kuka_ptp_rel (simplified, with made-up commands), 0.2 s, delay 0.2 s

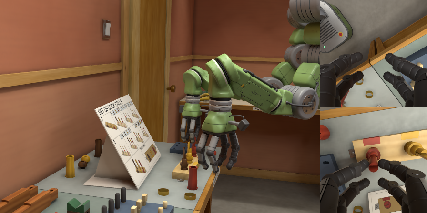R joints -14 2 25 77 136 128 65, 497 -91 920, 3 3 -100, 12 99 3, 13, tips 18 -15 146, 18 15 146, -18 15 146, -18 -15 146. L joints 45 -20 45 89 115 153 -55, 320 440 982, 0 0 -100, 57 82 0, 36, tips 18 26 146, 18 -26 147, -18 -26 147, -18 26 147. Torso joints 847. Base. Camera 205 1490 1301, 26 -95 -15, -96 -26 3

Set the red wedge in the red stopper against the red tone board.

R: PTP_REL {A1 -1.09, A2 -3.32, A3 -0.07, A4 4.77, A5 0.61, A6 -3.78, A7 3.47}
R: GRIP(0.0)
R: SET_thumb({thumb_x 0.0, thumb_y 6.8, thumb_z -2.6})
R: SET_index({index_x 0.0, index_y -10.4, index_z -4.5})
R: SET_middle({middle_x 0.0, middle_y -10.0, middle_z -4.0})
R: SET_ring({ring_x 0.0, ring_y 10.0, ring_z -4.0})
L: PTP_REL {A1 0.06, A2 -0.09, A3 0.05, A4 0.06, A5 0.00, A6 0.02, A7 -0.07}
L: GRIP(35.8)
